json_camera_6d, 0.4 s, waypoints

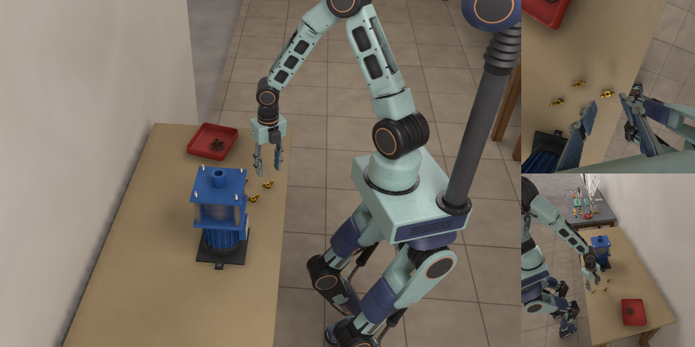R 25 -22 1715, 1 75 66, 88 -32 34, 53. Base. Camera 1212, 0 -75 -66
{"arm": {"position": [0.025, -0.022, 1.715], "rotation": [-0.469, -0.580, 0.666, 0.883, -0.319, 0.345], "gripper": 0.053}, "base": [0.000, 0.000, 0.000]}

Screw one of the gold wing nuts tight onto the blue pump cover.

{"arm": {"position": [0.023, 0.024, 1.754], "rotation": [-0.454, -0.590, 0.668, 0.891, -0.306, 0.336], "gripper": 0.053}, "base": [0.000, 0.000, 0.000]}
